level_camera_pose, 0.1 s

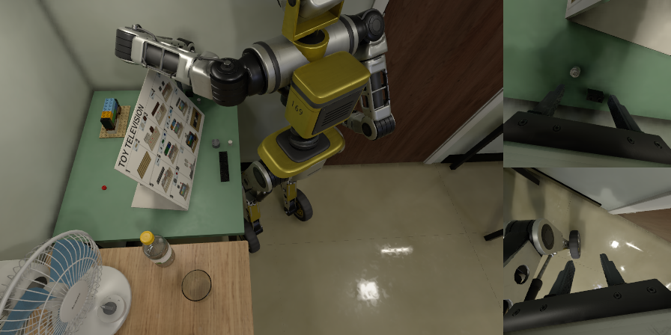R 366 1102 819, 0 100 0, 74 0 67, 48. L -215 886 892, 0 100 -1, -100 0 -1, 80. Base. Camera 1677, 3 86 51, 100 -4 0
R591775455500600500574500567048 L446721473500600499400500499080 B500500500

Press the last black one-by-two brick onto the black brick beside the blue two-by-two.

R592775455 L446724473500600500400500499080
